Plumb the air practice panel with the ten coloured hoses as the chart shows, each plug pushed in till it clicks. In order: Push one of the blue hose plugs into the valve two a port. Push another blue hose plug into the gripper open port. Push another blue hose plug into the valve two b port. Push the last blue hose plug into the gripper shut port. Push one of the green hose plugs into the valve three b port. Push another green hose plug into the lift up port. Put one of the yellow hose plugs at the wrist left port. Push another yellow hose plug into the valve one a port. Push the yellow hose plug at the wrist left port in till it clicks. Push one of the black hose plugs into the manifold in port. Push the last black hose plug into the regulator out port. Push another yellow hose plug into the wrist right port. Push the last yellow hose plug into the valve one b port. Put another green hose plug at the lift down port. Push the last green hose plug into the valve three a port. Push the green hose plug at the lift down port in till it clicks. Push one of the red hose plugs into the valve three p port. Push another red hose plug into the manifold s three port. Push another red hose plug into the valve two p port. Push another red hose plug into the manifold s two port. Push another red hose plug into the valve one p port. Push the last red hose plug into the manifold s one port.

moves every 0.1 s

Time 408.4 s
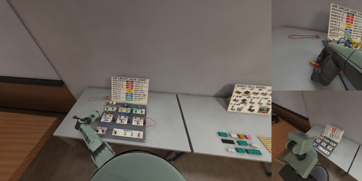C544 R392724379468591526554495584011t522535629i523578630m508552590r487548580e459653281 E503544

R500503500
hold
Rt500501501i500499501
Rt500504501i501496501
hold
Ri501494500
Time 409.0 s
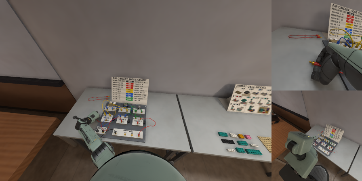C544 R392725379468591526554495584005t523539629i524574631m508552590r487548580e459653281 E503544

Rt499502500i500494500
Ri500494500
Rt499501500i500494500
Rt499498500i500499499
Rt500505497i501493495m500500498r500501498
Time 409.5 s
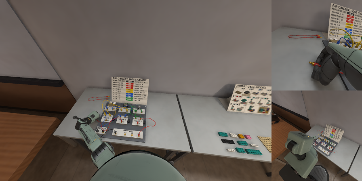C544 R392725379468591526554495584002t523540628i524568632m508552590r487548580e459653281 E503544

Rt501513494i503487492m500500496r500500496
Rt502519491i504482489
R500502500t501517492i503484491m500500496r500500496
R500504500t502517492i503483490m500500496r500500497
R500505500t502518491m500500496r500500497
